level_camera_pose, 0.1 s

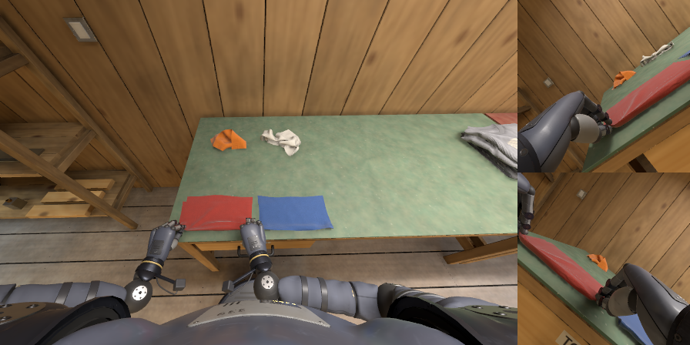R -51 628 235, -18 77 61, -22 -64 73, 0, tips 14 41 125, 21 48 125, 2 49 126, -13 47 121, -28 49 109. L -285 628 228, 5 77 64, -6 64 -77, 0, tips 15 -39 125, 22 -52 126, 3 -49 125, -13 -47 122, -28 -49 109. Base. Head 0 52. Camera 1453, 0 79 62, 100 0 0
R487657309482577561478436573000t500500500i500500500m500500500r500500500l500500500 L429657307505577564494564423000t500500500i500500500m500500500r500500500l500500500 B500500500 E500500

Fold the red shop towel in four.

Rt505529485i498486493m502493495r500502501l500503501 Lt503468484i498516493m501506496r500498500l500498501
